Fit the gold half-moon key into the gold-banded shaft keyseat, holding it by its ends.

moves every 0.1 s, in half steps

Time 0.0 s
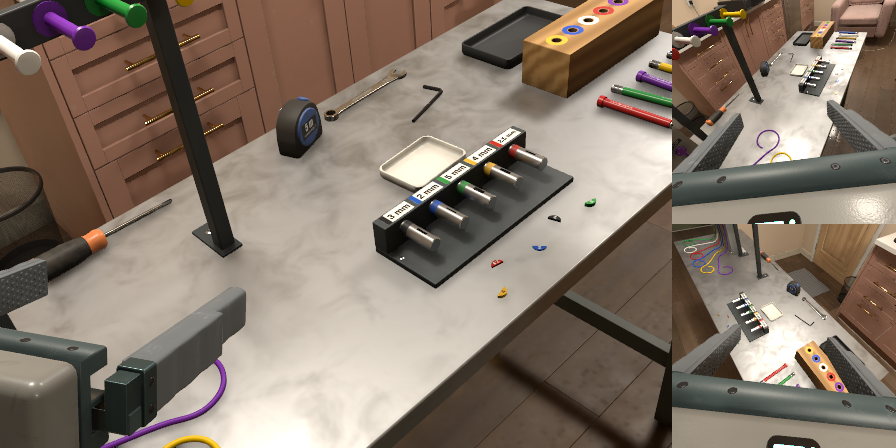C539 R597563475421561493495505600128e709580458 L462580336522547585596504473128e496604236

R503498499 L503498499500500500494
L510502507500502509500
L521510518499504522490
L538522537496506538500
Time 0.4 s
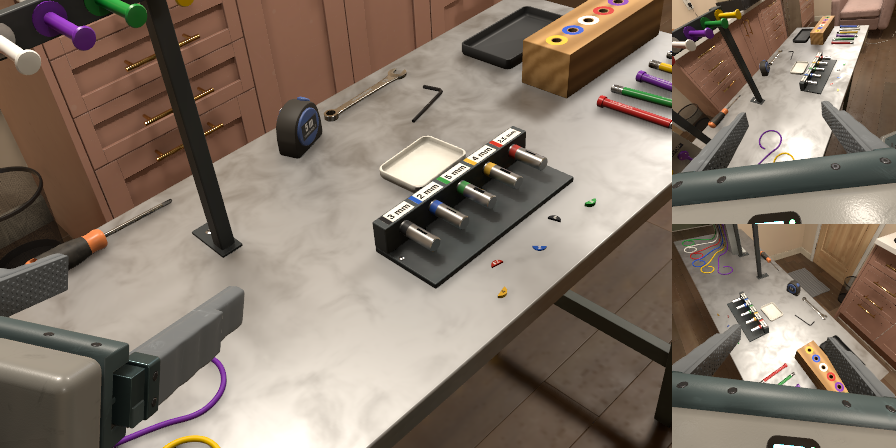C539 R597563475421561493495505600128e709580458 L464582338519549585595511472112e496604236

L553532552493510554486
L567540567490516568500
L576546575484524576487e488502527
L582550582478530578500e474490548
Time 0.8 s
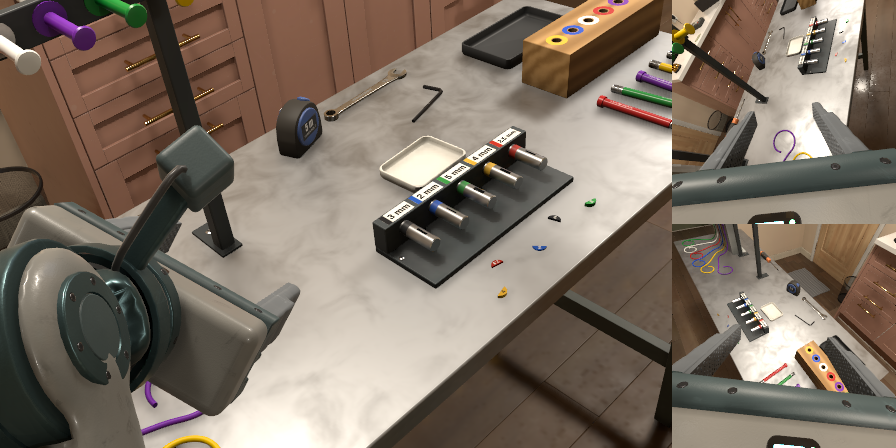C539 R597563475421561493495505600128e709580458 L475589350505561579579545460085e496606238

L583552585473536576487e463482573
L583552585466542570500e456482605
L582552582462546566487
L582550582456552559500
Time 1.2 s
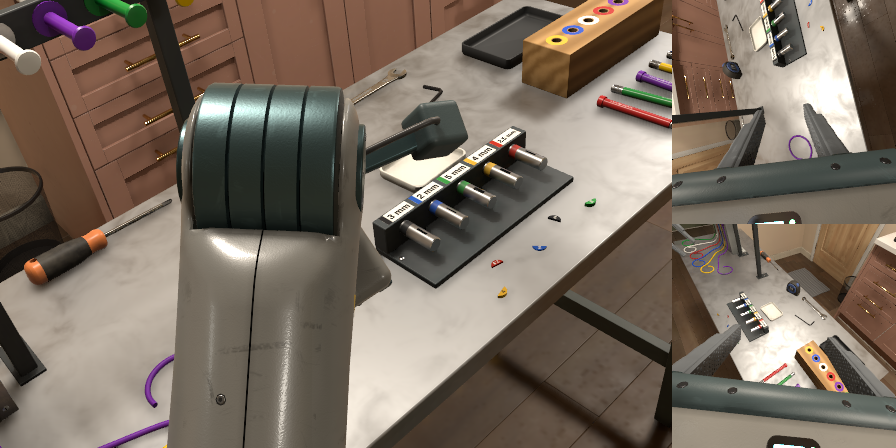C539 R597563475421561493495505600128e708580458 L490599365494576564541561432059e489603254

L580548581453556551488
L578546581450560543500e474458677
L577548578447564536497e478432663
L574552575446566528500e483410648
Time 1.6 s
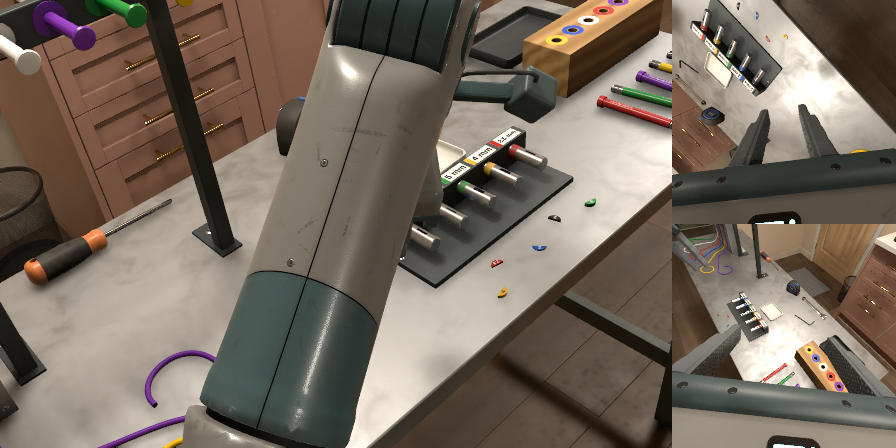C539 R597563475421561493495505600128e709579458 L504608380492591540497540409044e483596284

L572558569445568519500e494404642
L569564566446570509500e505406636
L566568564447570501500e518412633
L557570558456560496500e525428616
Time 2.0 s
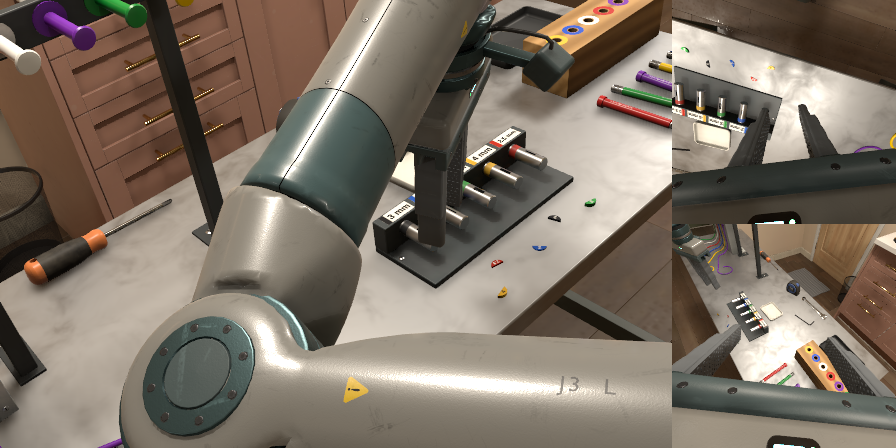C539 R598563475421561493495505600128e709580458 L516620393497599510455508411044e483579309

L552570551471542496500e529456596
L541564540485524495500e525488566
L533552530e522514545
L520534520
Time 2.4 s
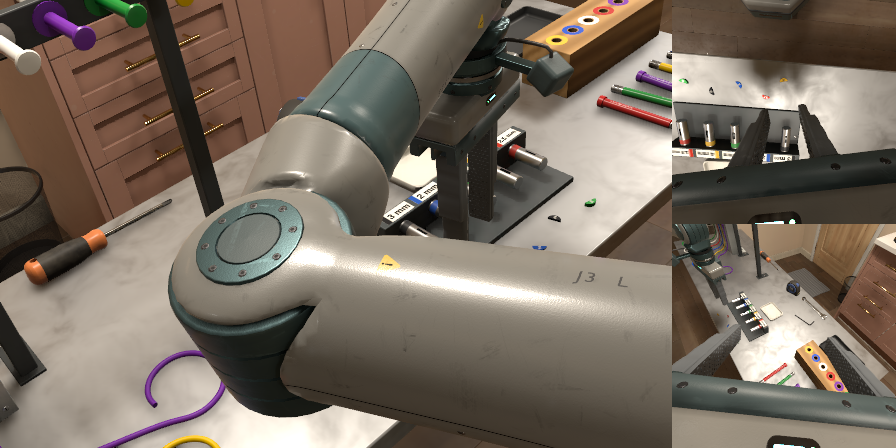C539 R598563475421561493495505600128e709580458 L523631400500600499442499418044e488574323

L511518509
hold
hold
hold
hold
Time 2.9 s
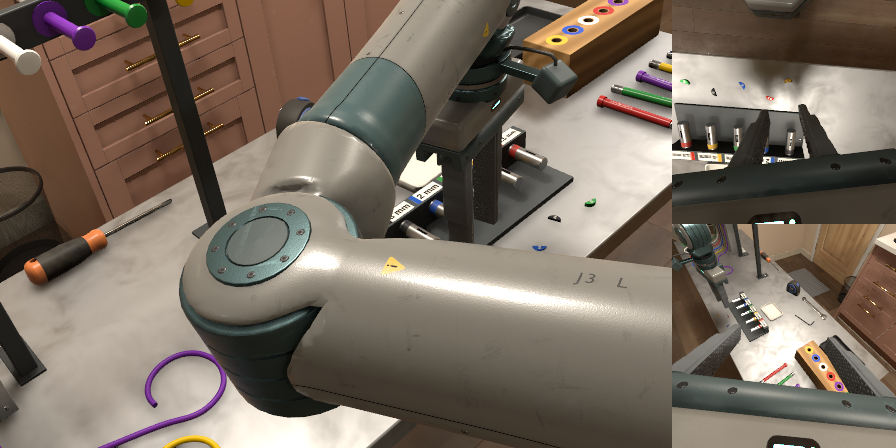C539 R598563475421561493495505600128e709580458 L523633401500600500442500418044e489576324

hold
L500498496
L501496494
hold
L500496496
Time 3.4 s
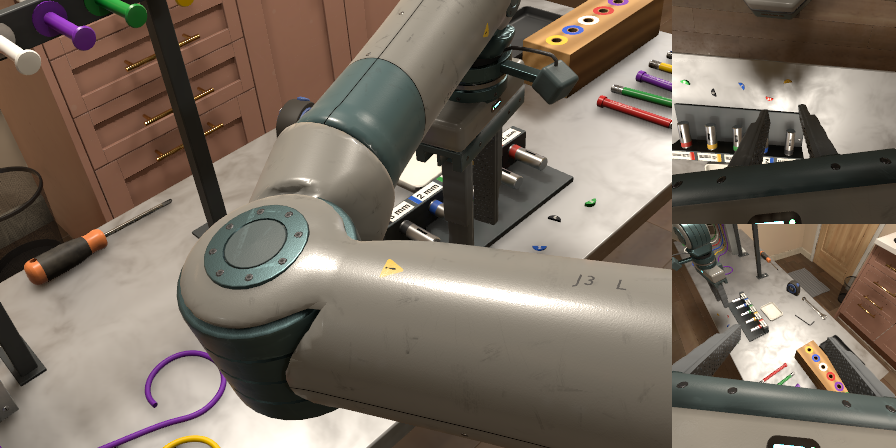C539 R598563475421561493495505600128e709580458 L523633401500600500442500418044e488576324

hold
hold
L505510489
L511522481500500500477
L519536471
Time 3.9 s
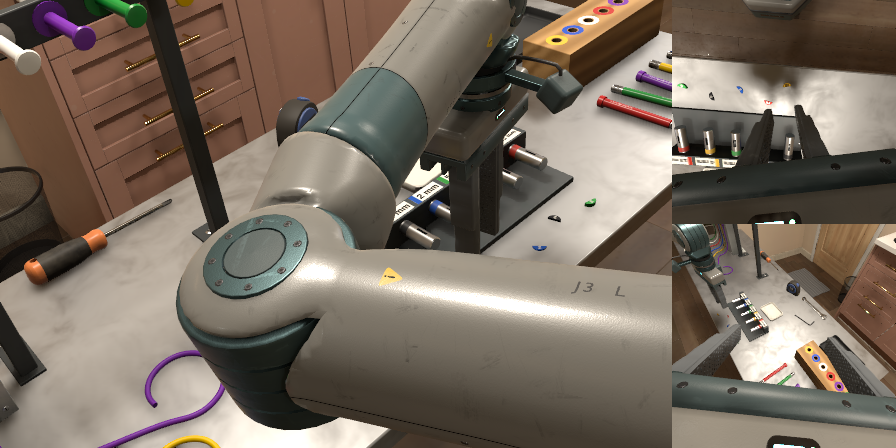C539 R598563475421561493495505600128e709580458 L525635399500600500442500418021e488577323

L524542467
L524546465
L520542470
L513534480500502500500
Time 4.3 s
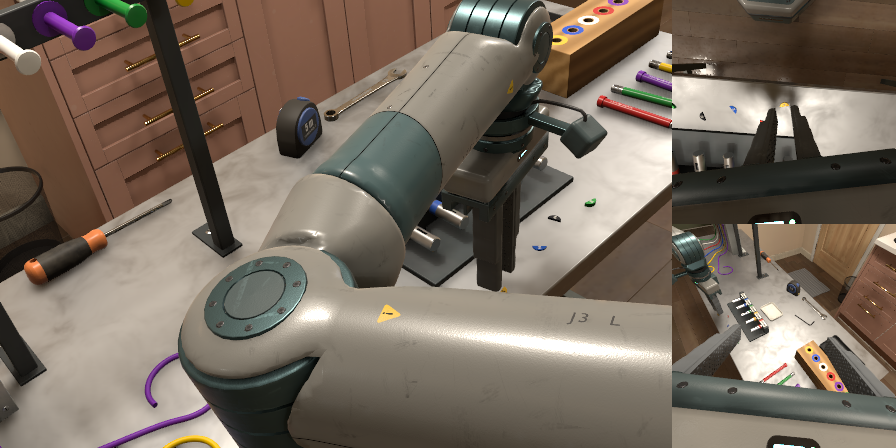C539 R598563475421561493495505600128e709580458 L529643394500600500442500418021e488582320

L508526488
L503514493
hold
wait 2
L501502498
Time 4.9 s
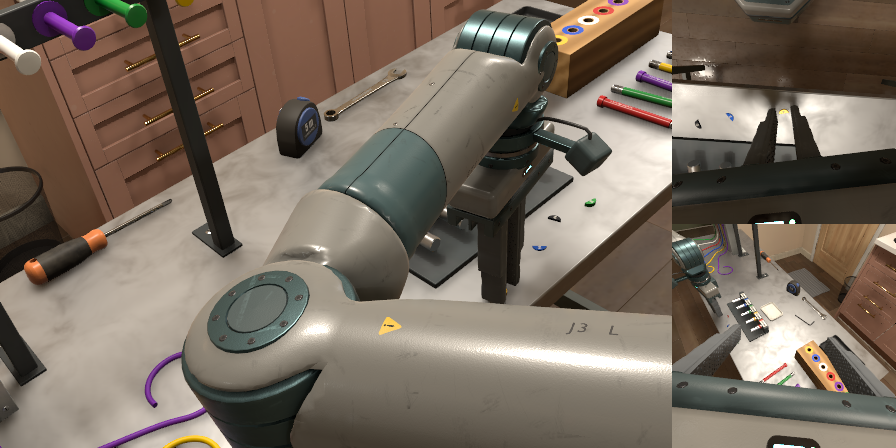C539 R598563475421561493495505600128e709580458 L529646393500600500442500419021e488584319

L501506498
L502508496
L500508496
hold
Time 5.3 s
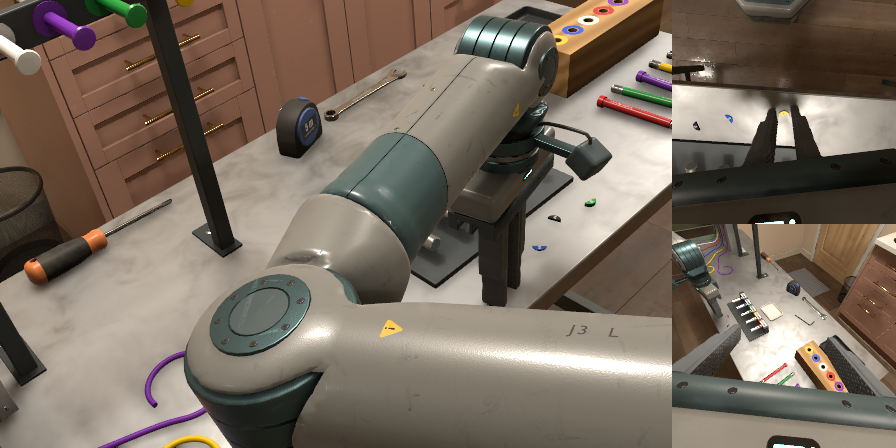C539 R598563475421561493495505600128e709580458 L529647393500600500442500419021e488584319

hold
hold
L501502498500500500496
hold
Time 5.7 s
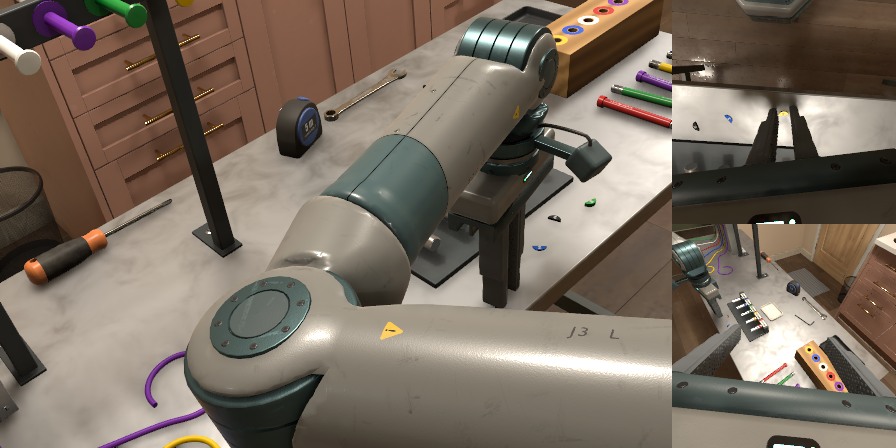C539 R598563475421561493495505600128e709580458 L529647393500600500442500419017e488585319

L501502498500500500496
hold
L499502497500500500496
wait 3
L499496497500486500500
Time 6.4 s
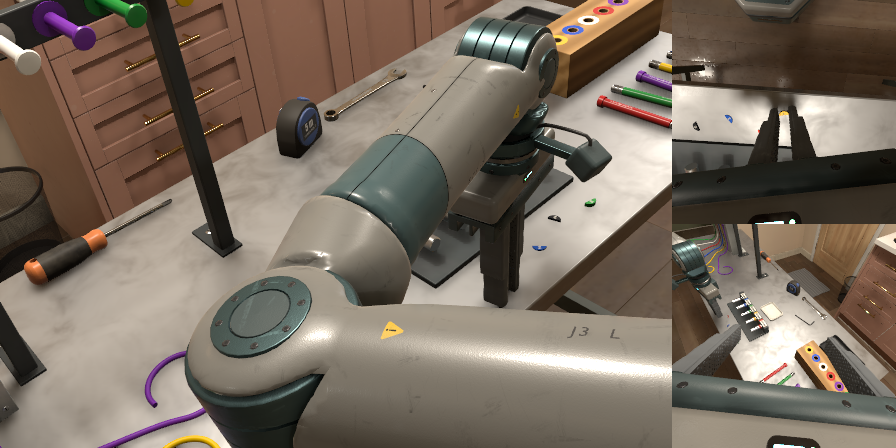C539 R598563475421561493495505600128e709580458 L529647393500600500442500419015e488585319

L499490497500470500500
L499486497500444500500
L501486498500420500500
L501488498500404500500
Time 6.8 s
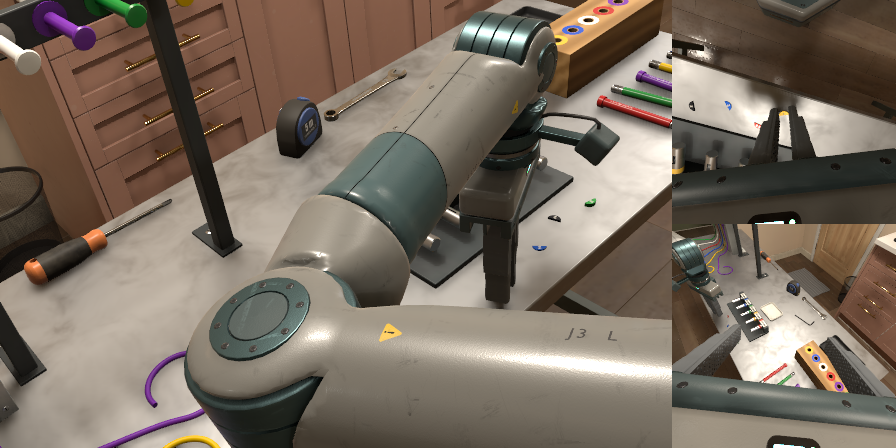C539 R598563475421561493495505600128e709580458 L529646393500600500468500405015e488585319

L501490498500398500500
L501494498500396500500
L501496498500396500500
L500500500502396501500
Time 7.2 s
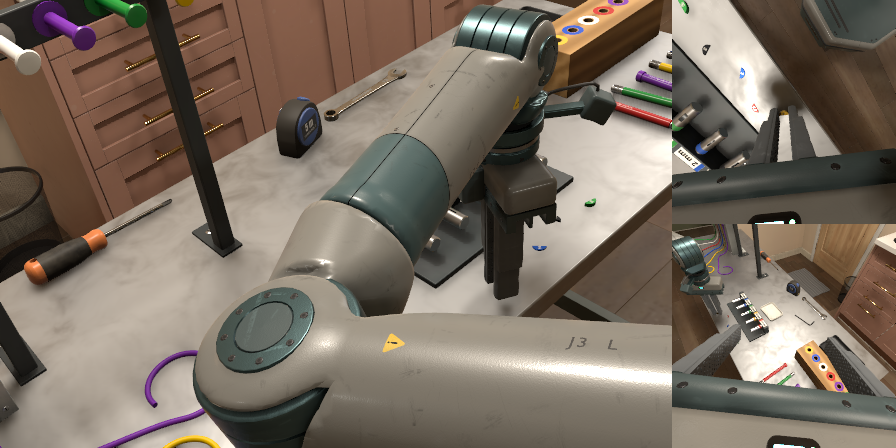C539 R598563475421561493495505600128e709580458 L529644393500600500531500405015e489587319

L499502497501396503500
L499506497500396500500
L499506497500402500500e501498503
L499510497500426500500
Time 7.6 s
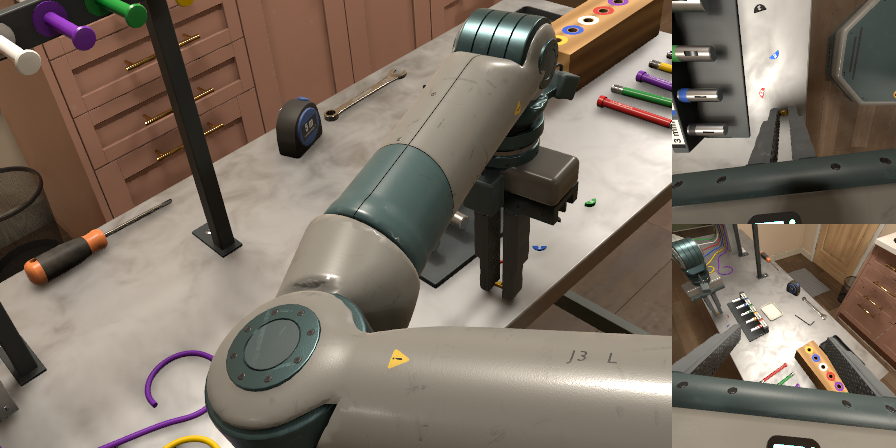C539 R598563475421561493495505600128e709580458 L529646393500600499581500442015e489590319

L499510497502454501510e497488501
L502510496500478500506
hold
hold
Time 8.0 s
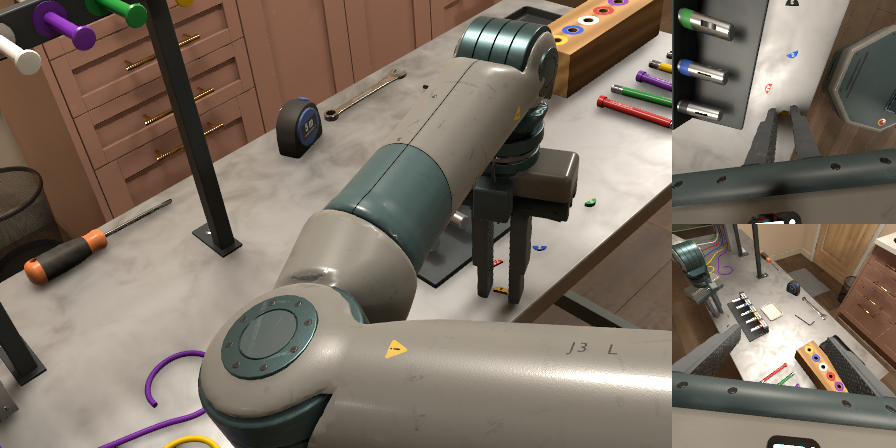C539 R598563475421561493495505600128e709580458 L529647393500600499592500460021e489588319

hold
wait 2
L501494498508500497500
L501488498516500494500
L499484497527500488500
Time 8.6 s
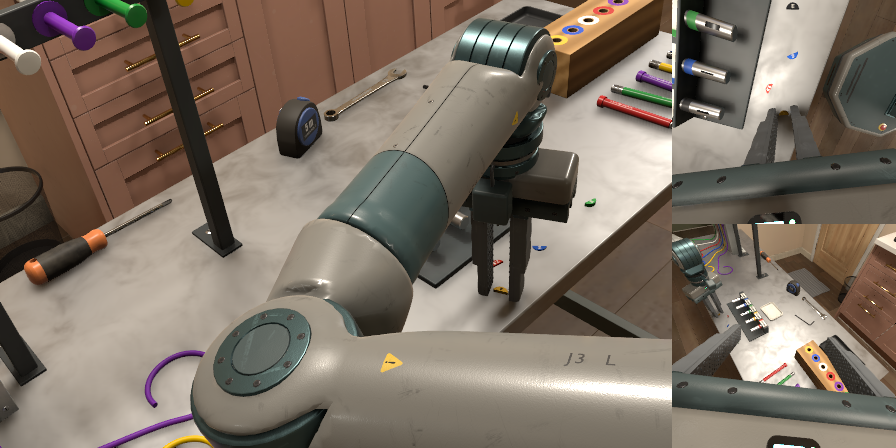C539 R598563475421561492495506600128e709580458 L529646393502600505592500460021e488589317

L500484496536500483500
L499484497549500478500
L501484498557500475503
L501484498563500471500
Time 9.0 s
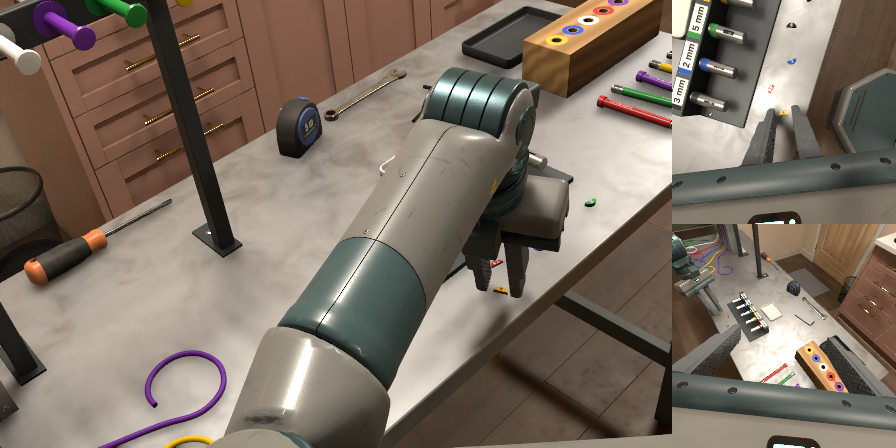C539 R598563475421561492495505600128e709580458 L529644393515593534592500460024e484594298

L500482500566500470503
L500482500568500469500
L502482501570502470500
L502486501568500471500
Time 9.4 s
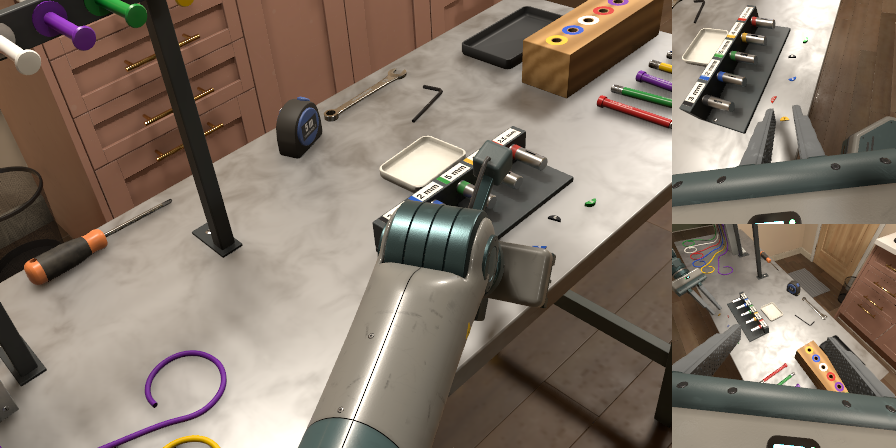C539 R598563475421561493495505600128e709580458 L530641394530568567591500460027e486602270

L502486501565500472500
L500488500555500474500
L498490499547500479500
L498494499535498485500
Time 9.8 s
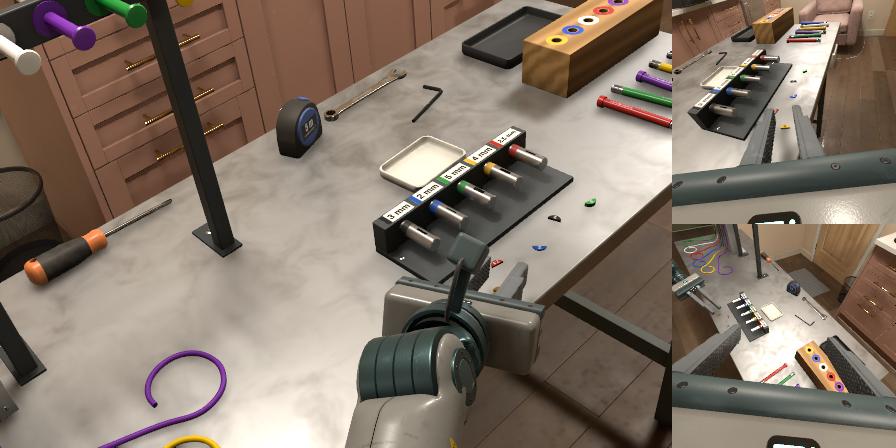C539 R597563475421561493495505600128e709580458 L530639394538538584591499459027e491608254

L498496499526498490500e516520479
L500498500516498494500
L500498500
hold
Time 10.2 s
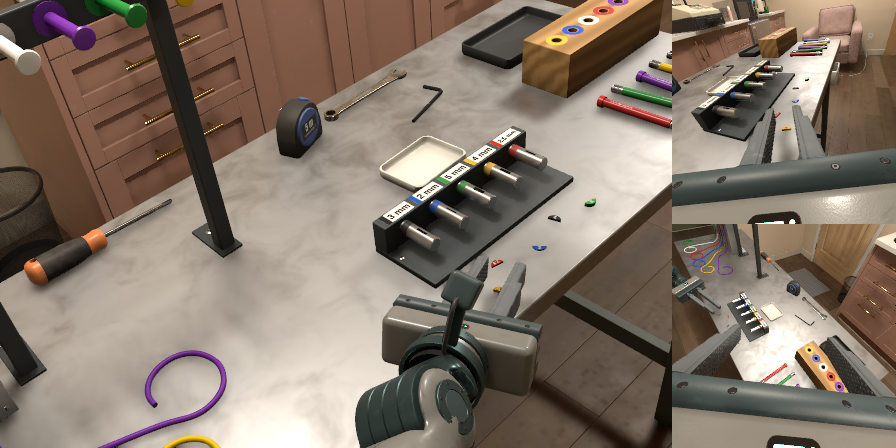C539 R597563475421561493495505600128e708580458 L529639394538529588592500460027e493611251

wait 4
L503498499
hold
hold
hold
L502510501500504500496
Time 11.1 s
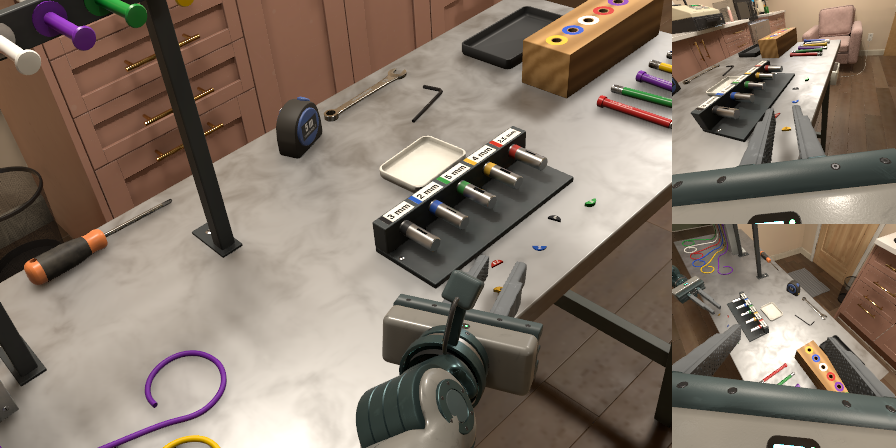C539 R598563475421561493495505600128e709580458 L530639394538529588592500460025e493611251

L503518503500508500500
L504524502502510501500
L503520499
L503516499e506514505
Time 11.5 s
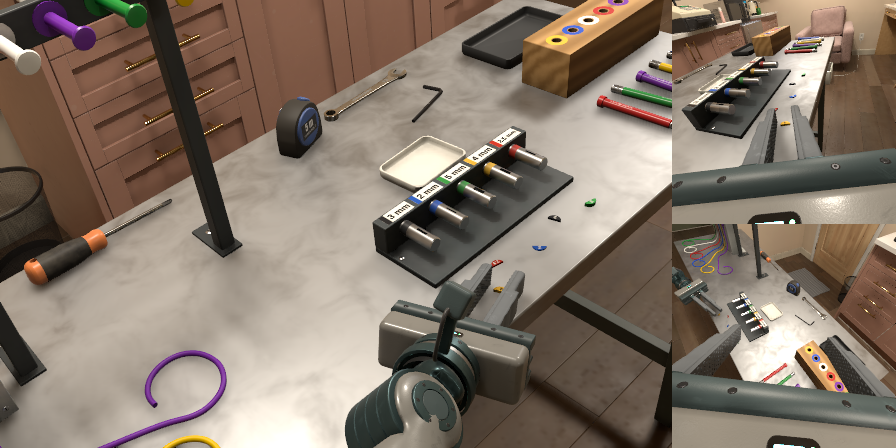C539 R597563475421561493495505600128e709580458 L530643395543529586589500455023e495615252

L501512498e502506505
L500506500500500500497e500502504
L501502498
L501500498
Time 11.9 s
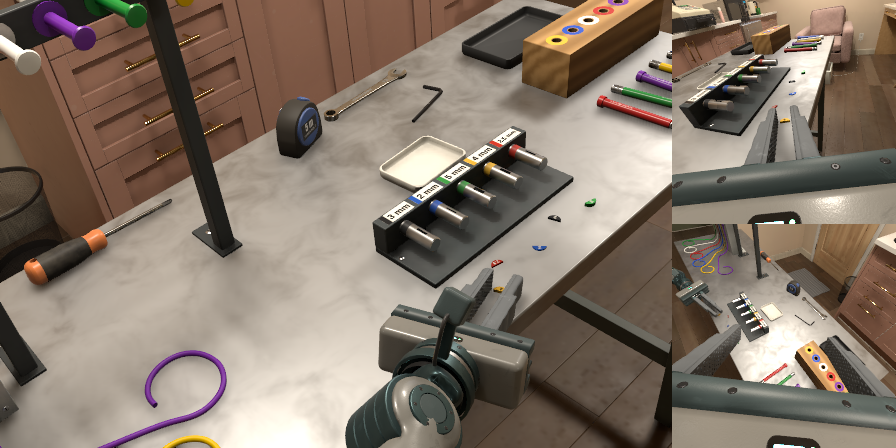C539 R598563475421561493495505600128e709580458 L530644395543529586589500455020e496615252

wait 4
L501500498500500500496
hold
hold
L498500499500500500496
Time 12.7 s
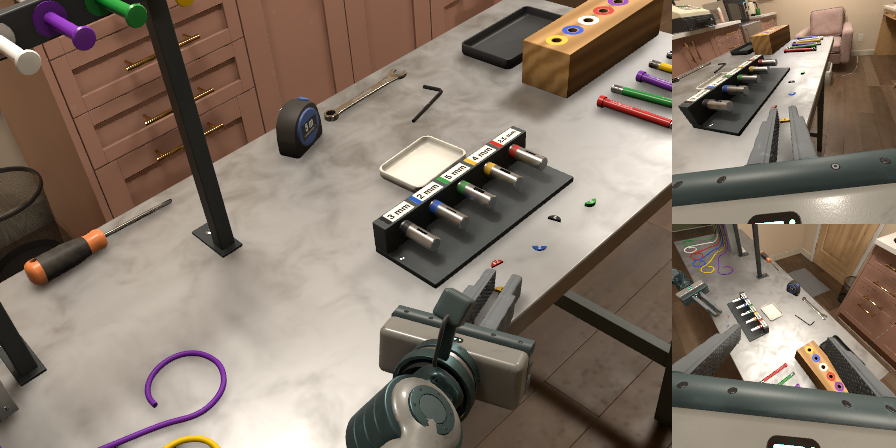C539 R598563475421561493495505600128e709580458 L530644395543528586589500455016e496616252

hold
hold
L501500498
L501500498499500502496
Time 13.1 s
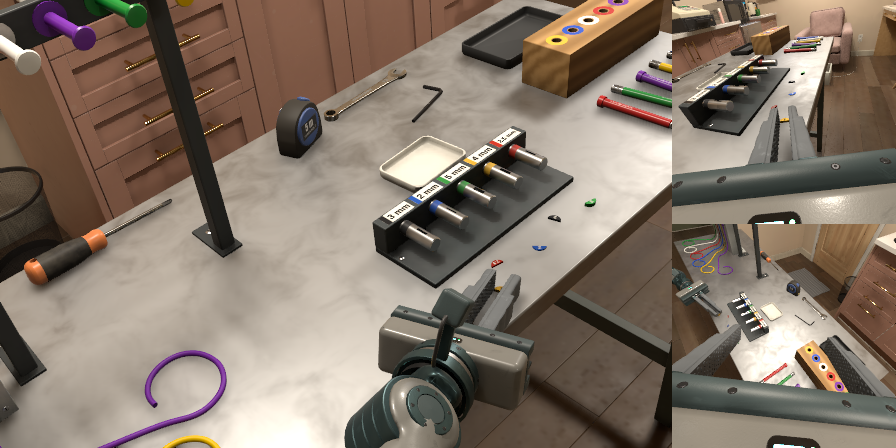C539 R598563475421561493495505600128e709580458 L530644395543528586589500455015e496616252

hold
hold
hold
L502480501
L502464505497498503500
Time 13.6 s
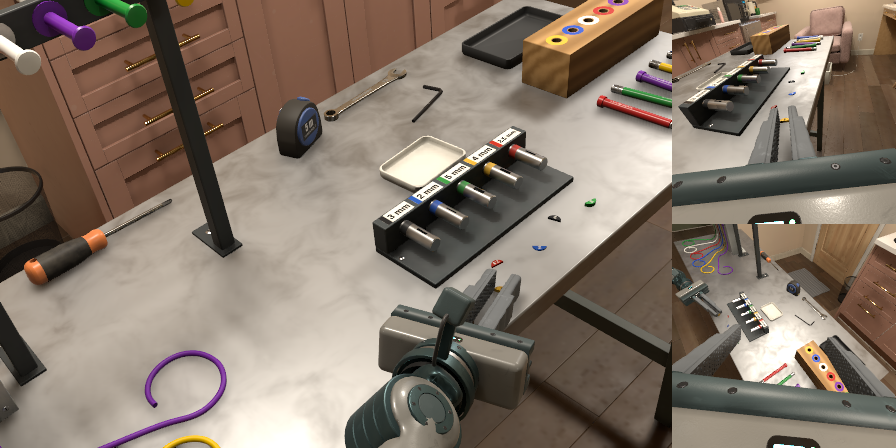C539 R597563475421561493495505600128e708580458 L530644395543529586589500455015e495615252

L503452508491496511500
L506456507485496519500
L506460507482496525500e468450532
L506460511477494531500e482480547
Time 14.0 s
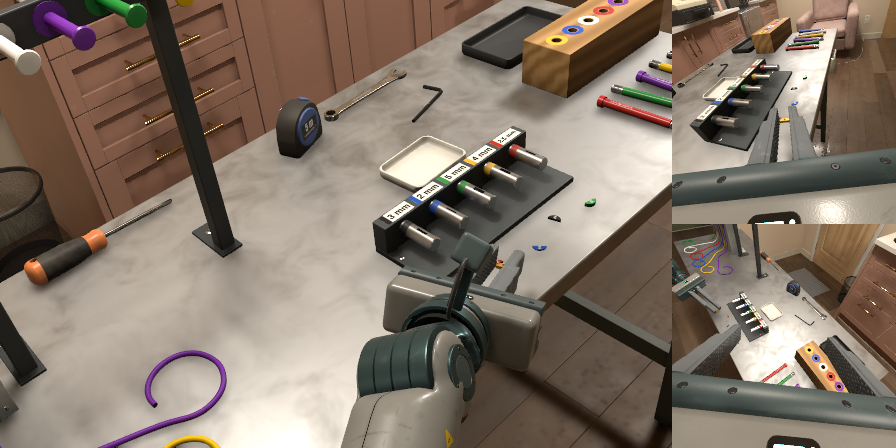C539 R598563475421561493495505600128e709580458 L531636396538539584590506457016e489604256

L506452520467492540506
L504442530458490549500
L505440544450492554500
L509446554444496556500
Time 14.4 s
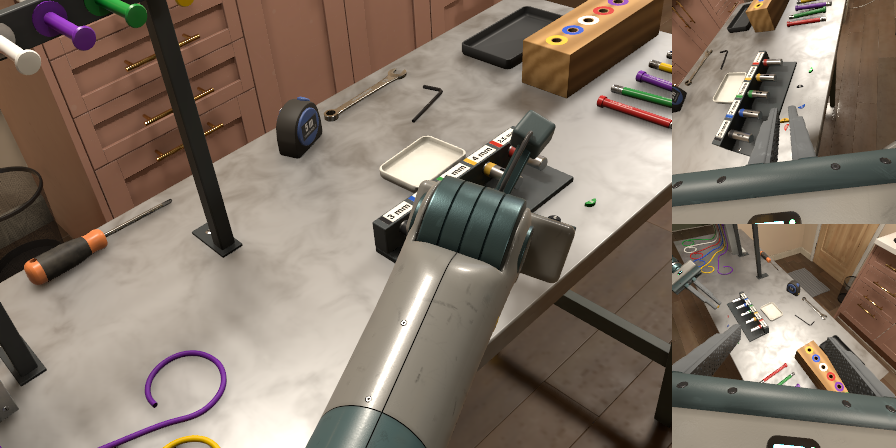C539 R597563475421561493495505600128e709580458 L532628401521565573588520457015e485600276

L514456563439500554500
L517468569433504551500
L519482574430508545500e555368746
L521490575428512540500e581372726
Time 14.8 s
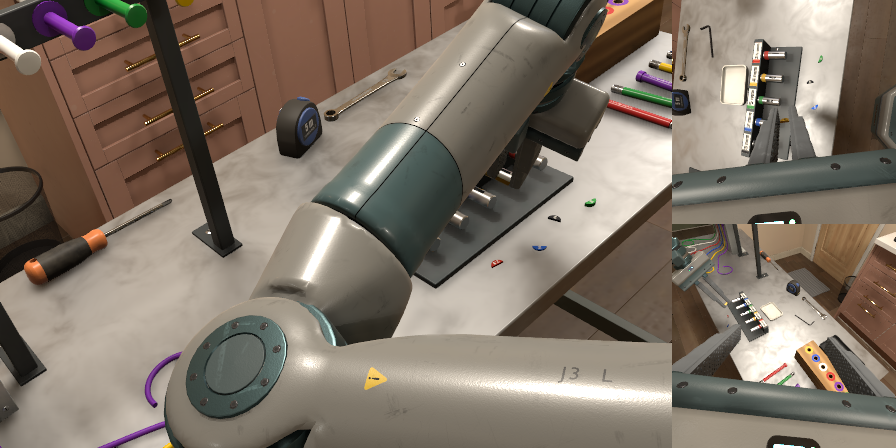C539 R597563475421561493495505600128e709580458 L534622414497591542580527446015e487582319

L518498572431514533500e603394701
L520500568433514527500e617402675
Re497500501 L516504562439514519500e625404652
L515502559446514513500e630412630
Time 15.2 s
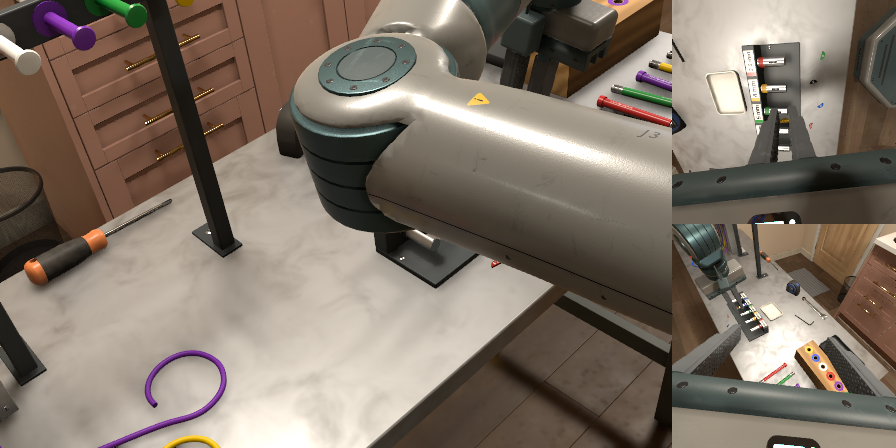C539 R598563475421561493495505600128e709579458 L538622427482598502571514431015e507563352

L512500551457510507500e621442602
L510498542472508505500
L508500527484504502500
L503500512
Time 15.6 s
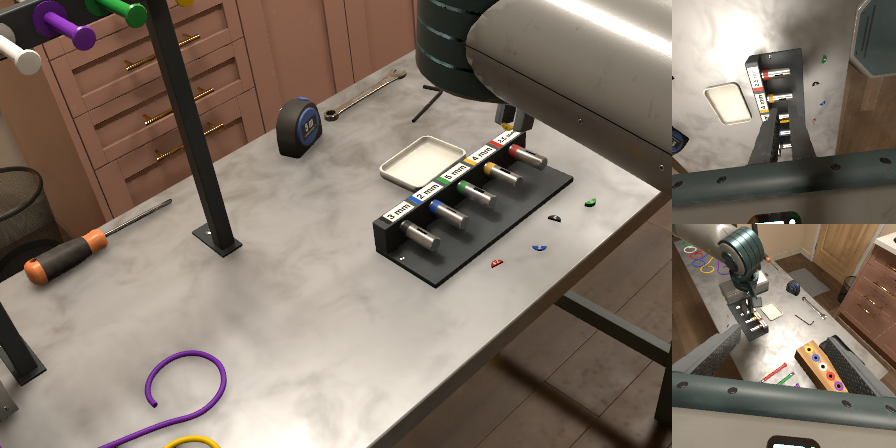C539 R598563475421561493495505600128e709579458 L539622435479596481567500426015e525555367

hold
hold
hold
L501502498500500500490
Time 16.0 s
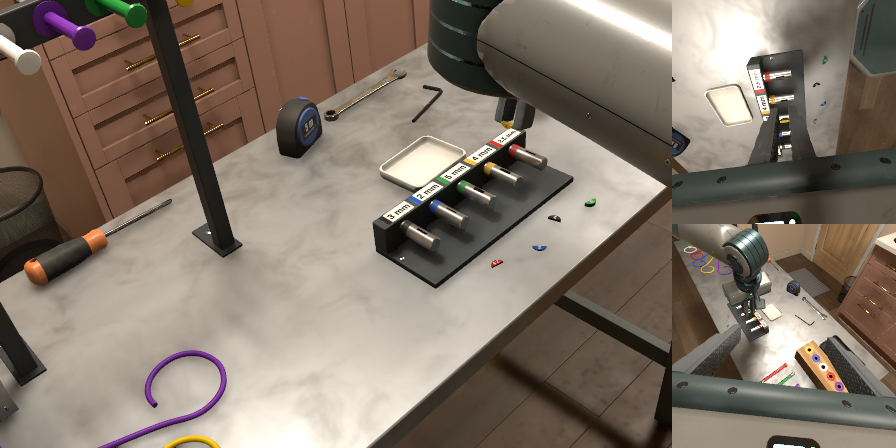C539 R598563475421561493495505600128e709579458 L540622436479596481567500426015e526555368

L499514497
L498528495
L496540494
L496548494
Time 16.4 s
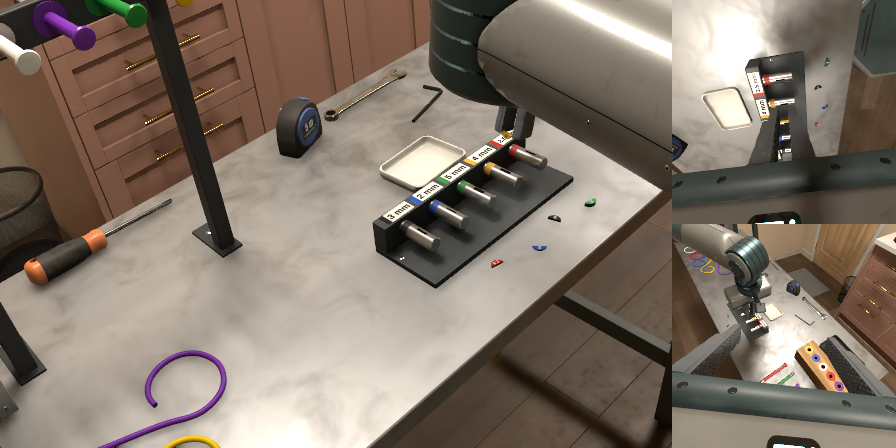C539 R598563475421561493495505600128e709579458 L539627436478596481567500426014e526558368

L498548495
L500544496
L500532496
L500522496
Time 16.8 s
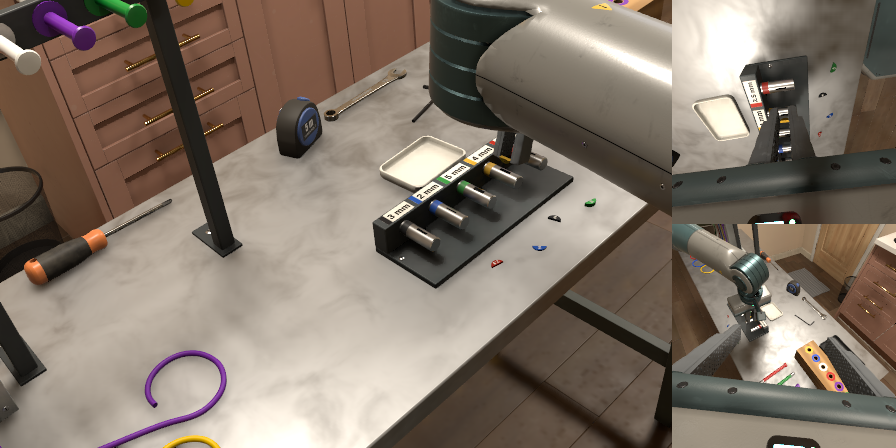C539 R598563475421561493495505600128e709579458 L539635436479596480567500426014e526562368

hold
hold
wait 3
L500498496
hold
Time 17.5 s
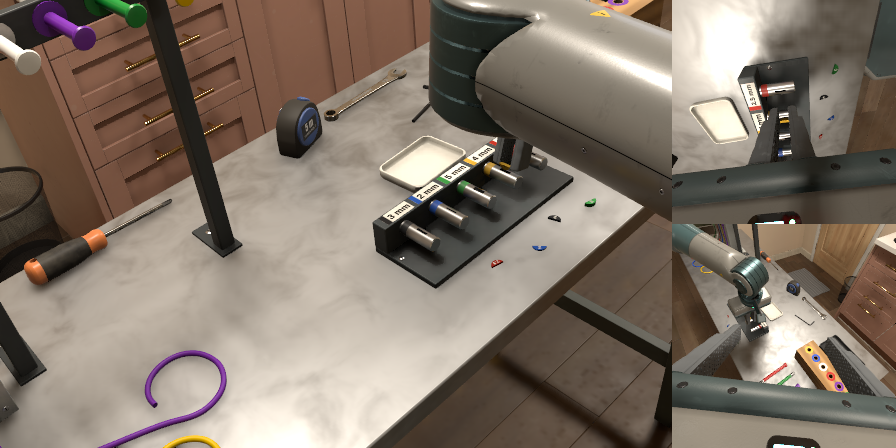C539 R598563475421561493495505600128e709579458 L539636435479596481567500426014e525563368

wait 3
L500500496
L500502496
L500504496
L499504497
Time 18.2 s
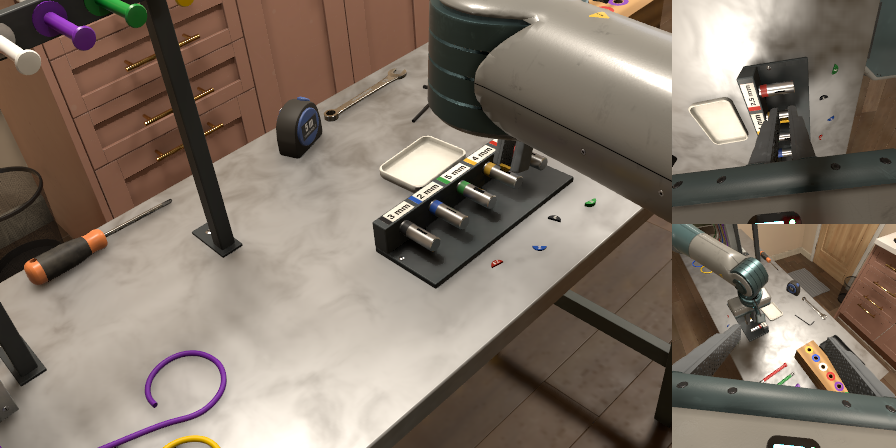C539 R598563475421561493495505600128e709579458 L539637435478596481567500426014e525563368

L499504497
L499504497
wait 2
L500504496
L499506497
hold
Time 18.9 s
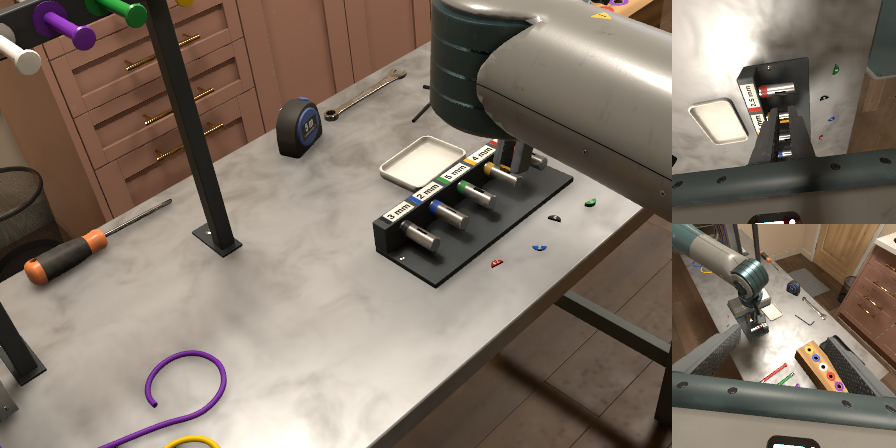C539 R598563475421561493495505600128e709579458 L539637435478596481567500425014e526564368

L500508496
L500508496
L500510496
hold
hold
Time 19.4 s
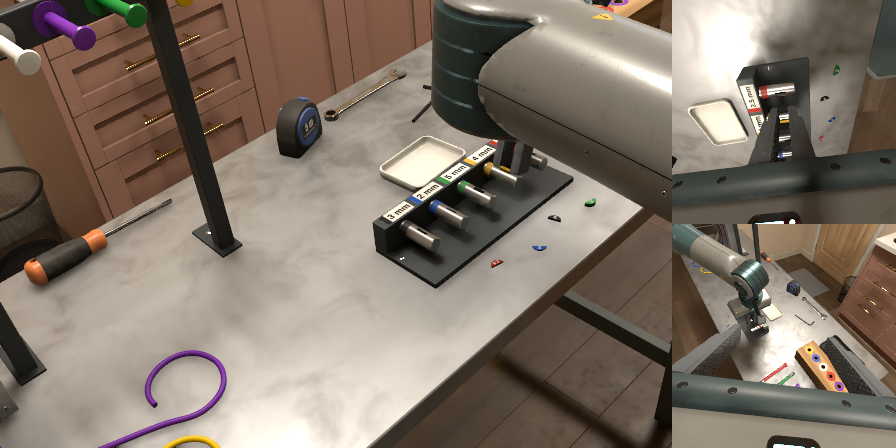C539 R598563475421561493495505600128e709579458 L539638435478596480567500425014e526564368

hold
L500508496500500500510
L500508496500500500507
L500508496
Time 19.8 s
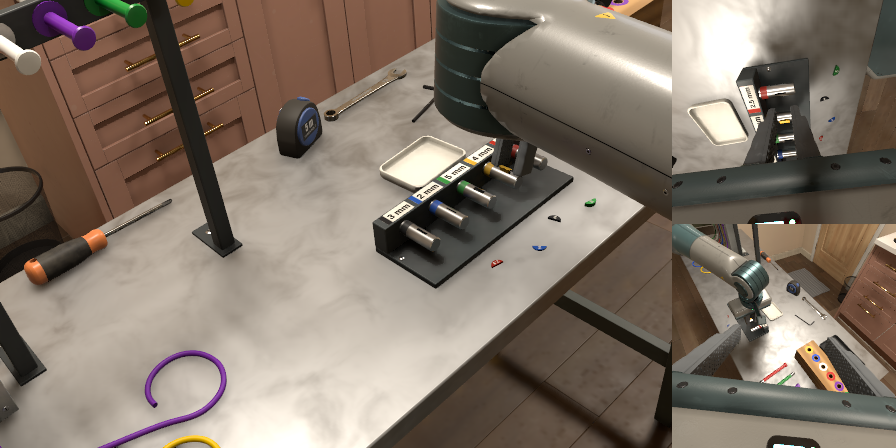C539 R598563475421561493495505600128e709579458 L539638435478595480567500425021e526564368

hold
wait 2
L499498497505500494500
L497486497512500488500
L496480494521500478500
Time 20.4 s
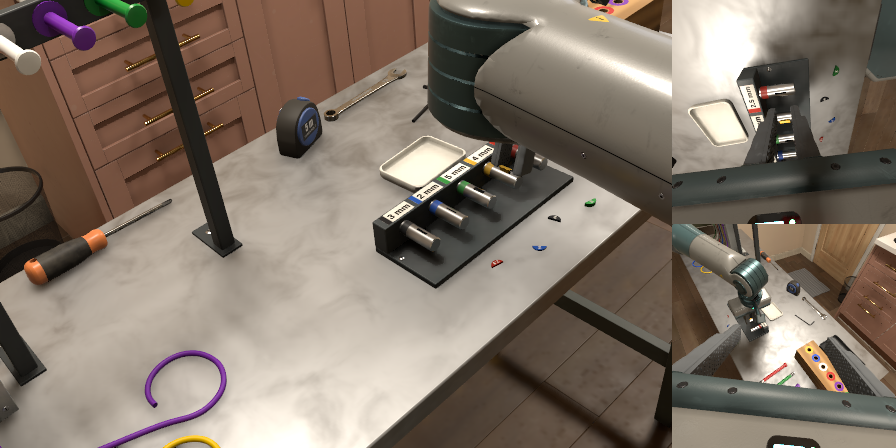C539 R598563475421561493495506600128e709579458 L539638436480596482567500425021e524564367

L493476490526500472500
L492482488526500470500
R500498496 L492490488523500473500
L495496491514500482500
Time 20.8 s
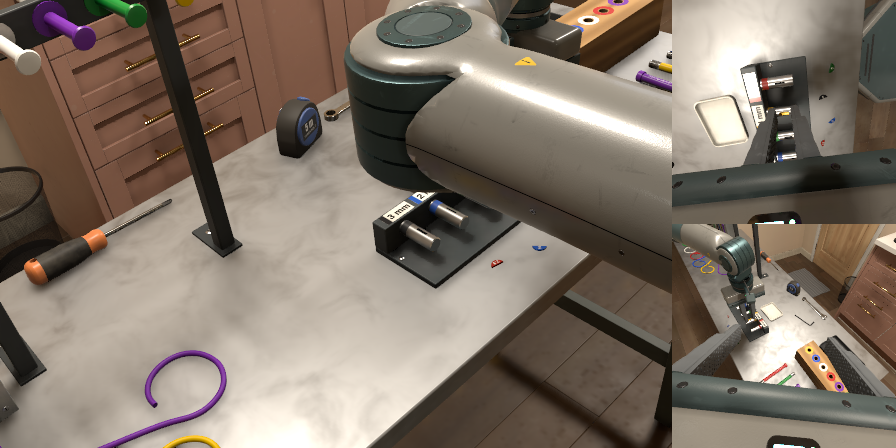C539 R598563475421561493495505600128e709579458 L538634434496600498567501425021e510565356

hold
R501498498
L501498498500500500479
hold
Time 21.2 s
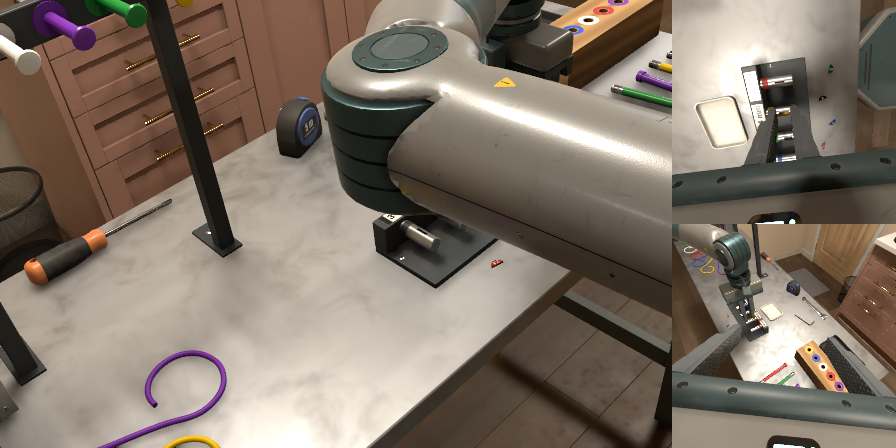C539 R598563475421561493495506600128e709579458 L537634434500600500567500425007e508566353

hold
hold
hold
L500502496
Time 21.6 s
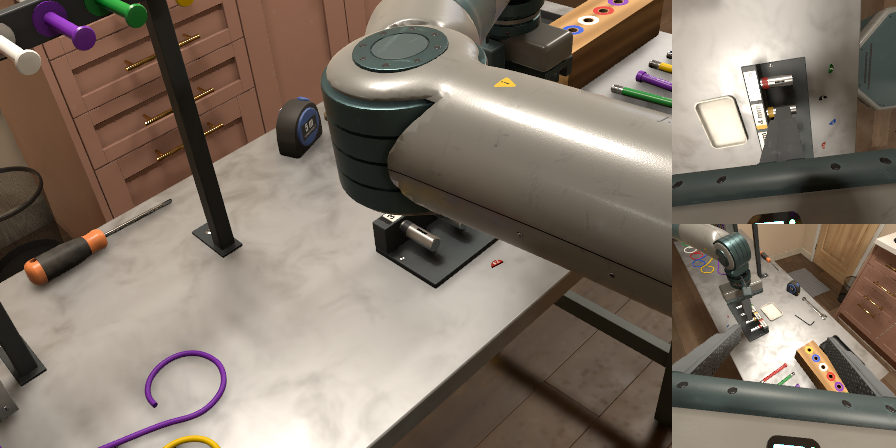C539 R597563475421561493495505600128e709579458 L537635434500600500567500425000e508566353

L500504496
L500508496
L499508497
L499508497
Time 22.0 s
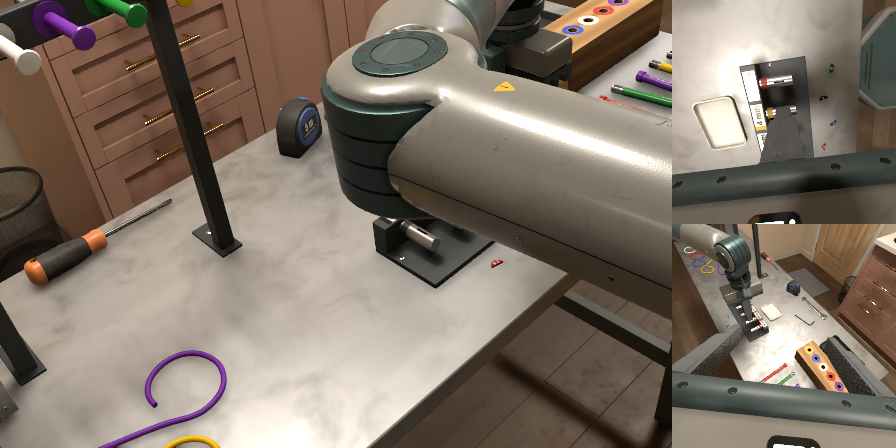C539 R598563475421561493495505600128e709579458 L537636434500600500567500425000e508567353

L499506497
L499510497
L499512497
L499514497
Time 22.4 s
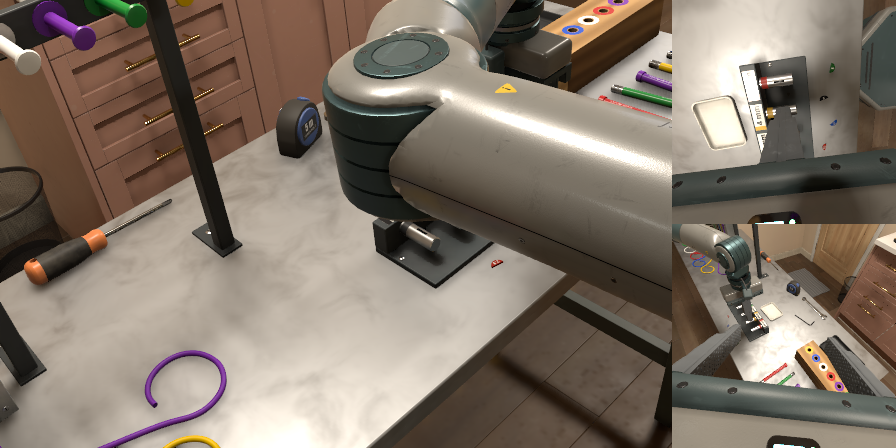C539 R598563475421561493495505600128e709579458 L537636434500600500567500425000e508567353

L499516497
L499514497
hold
hold
L499504497
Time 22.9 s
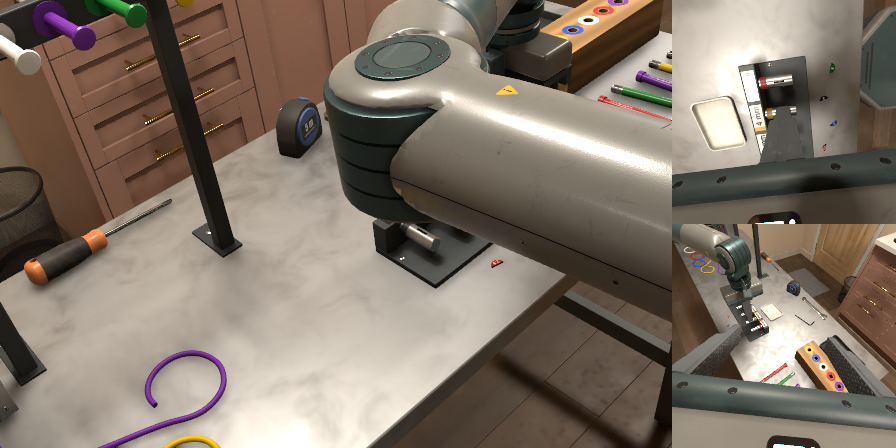C539 R598563475421561493495505600128e709579458 L537637434500600500566500425000e508567353

L499494497500500500521
L499492497
hold
hold
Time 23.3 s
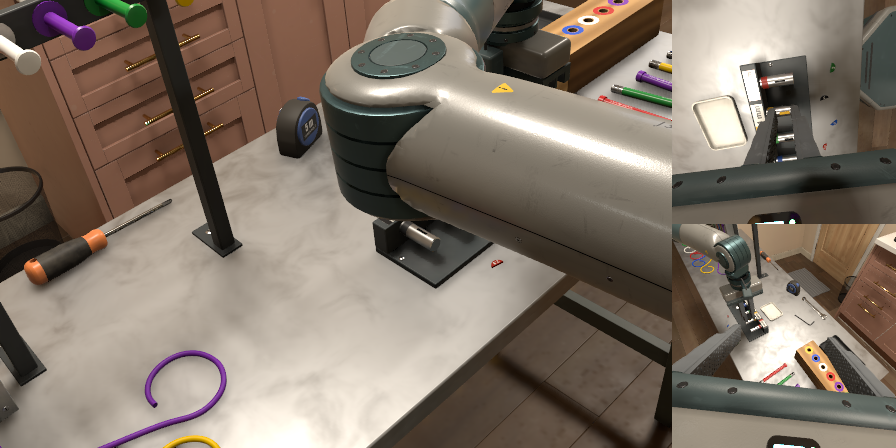C539 R597563475421561493495506600128e709579458 L537636434500600500566500425021e508567353

hold
L501502498
L499508497500500500497
hold
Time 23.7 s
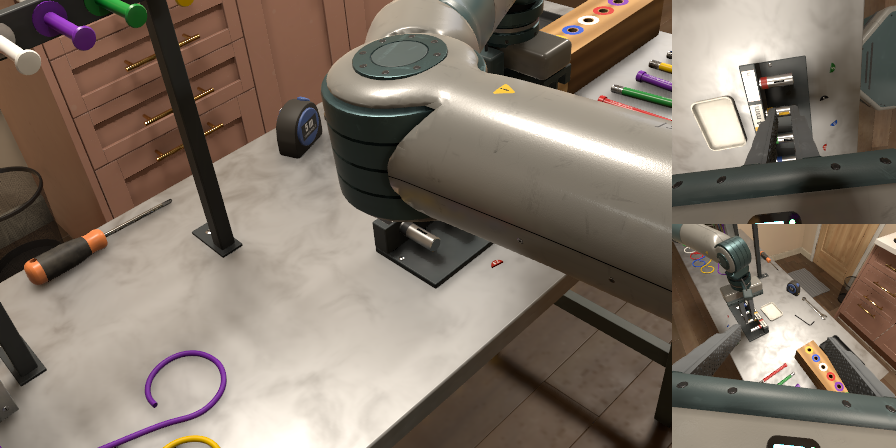C539 R598563475421561493495505600128e709579458 L537637434500600500566500425018e508567353

hold
L502500496500500500497
hold
L501500498500500500497
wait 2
